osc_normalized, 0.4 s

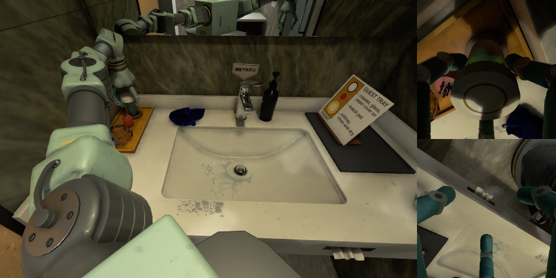R 458 -203 215, 1 0 -100, -78 63 -1, 79, tips 0 -48 147, 41 23 146, -41 24 147. L 297 817 77, 2 4 -100, 72 69 4, 50, tips 0 33 146, 28 -17 146, -29 -17 146. Base. Head 48 42. Camera 80 65 495, 50 55 -67, 74 -67 0

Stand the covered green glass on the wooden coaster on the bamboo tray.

[0.000, 0.000, 0.000, 0.000, 0.000, 0.000, -0.13, 0.000, 0.000, 0.000, 0.000, 0.000, 0.000, 0.000, 0.000, 0.000, 0.000, 0.000, 0.000, 0.000, 0.000, 0.000, 0.17, 0.000, 0.056, 0.008, 0.049, -0.027, 0.007, -0.053, -0.031, 0.008, 0.000, 0.000, 0.000, 0.000, 0.000]
